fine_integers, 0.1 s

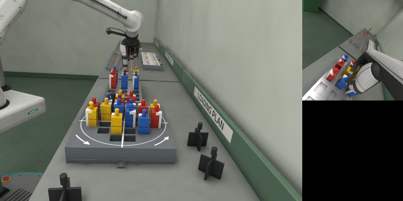R 378 576 163, -5 5 -100, -49 87 7, 21, tips 21 37 177, 22 97 178, 9 62 105, -14 57 94, -30 55 84. Camera 907 -492 443, -29 88 -37, 94 34 7
37846,57562,16300,7965,-30000,-944,2128,2128,3687,17660,2154,9686,17814,897,6205,10508,-1407,5701,9420,-2997,5539,8440

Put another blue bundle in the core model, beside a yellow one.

38077,57425,15823,7955,-29999,-940,1421,2127,4174,17660,2156,9165,17815,887,6227,10540,-1414,5713,9409,-2956,5527,8450
